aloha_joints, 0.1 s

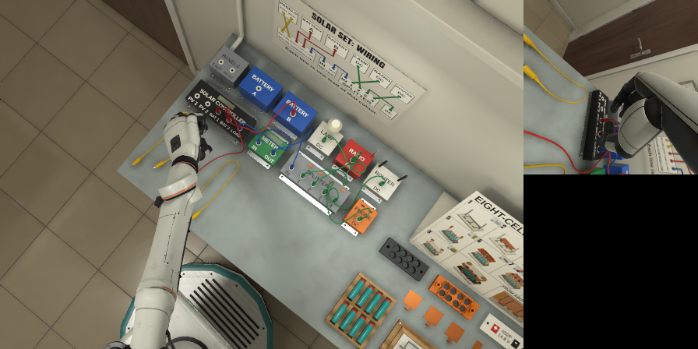R joints -42 11 114 58 3 -103, 555 442 116, 54 -2 -84, 22 97 12, 9, tips 24 45 155, 25 89 157, 9 61 105, -14 58 94, -31 56 84. Torso joints 431. Base. Camera 441 90 1404, 12 11 -99, 72 -70 1
[-0.738, 0.198, 1.996, 1.020, 0.049, -1.796, 0.07, 0.024, 0.045, 0.155, 0.025, 0.089, 0.157, 0.009, 0.061, 0.105, -0.014, 0.058, 0.094, -0.031, 0.056, 0.084, 0.431, 0.000, 0.000, 0.000]

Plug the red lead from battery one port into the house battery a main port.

[-0.665, 0.190, 1.979, 0.874, 0.301, -1.762, 0.07, 0.024, 0.045, 0.155, 0.025, 0.089, 0.157, 0.008, 0.062, 0.105, -0.014, 0.058, 0.094, -0.031, 0.056, 0.084, 0.431, 0.000, 0.000, 0.000]
